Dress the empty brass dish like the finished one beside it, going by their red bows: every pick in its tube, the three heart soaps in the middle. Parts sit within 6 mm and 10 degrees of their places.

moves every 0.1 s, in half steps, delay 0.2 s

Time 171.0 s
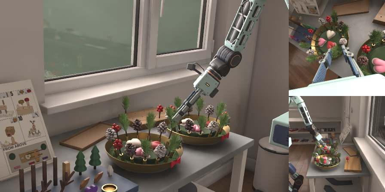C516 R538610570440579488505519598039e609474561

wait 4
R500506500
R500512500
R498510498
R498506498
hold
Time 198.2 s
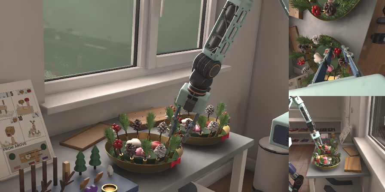C516 R538621556478594526591529470039e591478525

R528428498494500496540
R542412502490500491540
R555408517487500489540
R563420522485500487530
R553440519487500487500
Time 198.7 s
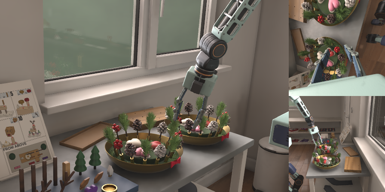C516 R548602557482596521592523469074e614467536

R535458514490500491500
R518478507
hold
R500500500500500498500
hold
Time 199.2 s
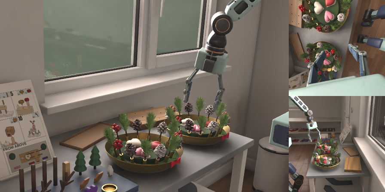C516 R556592560488598513593516468090e626464535

hold
hold
hold
hold
hold
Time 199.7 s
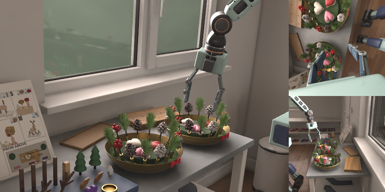C516 R556592560489598513593515468090e626464535

hold
hold
hold
hold
hold
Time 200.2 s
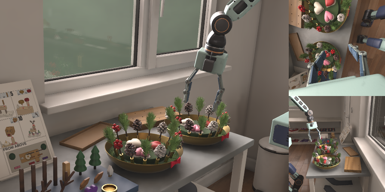C516 R556592560489598513593515468090e626464535

done
